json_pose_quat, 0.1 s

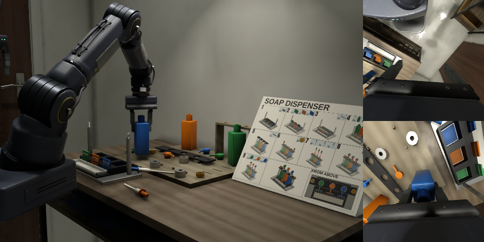R 585 -192 913, 0 0 -100, -60 80 0, 50. L 311 231 1123, 0 0 -100, 0 100 0, 110. Base. Camera -790 -903 1192, 92 37 -16, 37 -93 0
{"right": {"position": [0.585, -0.192, 0.913], "rotation": [0.001, -0.319, 0.948, 0.000], "gripper": 0.050}, "left": {"position": [0.311, 0.231, 1.123], "rotation": [0.001, 0.000, -1.000, 0.000], "gripper": 0.110}, "base": [0.000, 0.000, 0.000]}

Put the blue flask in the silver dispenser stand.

{"right": {"position": [0.540, -0.191, 0.928], "rotation": [0.000, -0.162, 0.987, 0.000], "gripper": 0.045}, "left": {"rotation": [0.000, 0.000, -1.000, 0.000]}, "base": [0.000, 0.000, 0.001]}
